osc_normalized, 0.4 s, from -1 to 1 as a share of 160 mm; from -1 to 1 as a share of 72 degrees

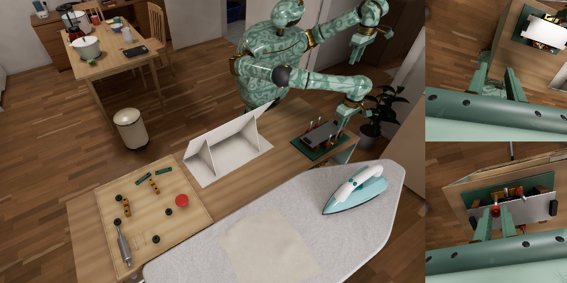R 622 -43 133, -1 0 -100, 3 -100 0, 16. L 472 129 333, 0 -1 -100, 10 -100 1, 32. Base. Camera 1049 -902 889, -63 30 -72, 49 87 -6

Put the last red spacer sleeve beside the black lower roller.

[-0.002, 0.007, -0.056, 0.000, 0.000, 0.000, 0.99, 0.000, 0.000, 0.000, 0.000, 0.000, 0.000, 0.41, 0.000, 0.000, 0.000]
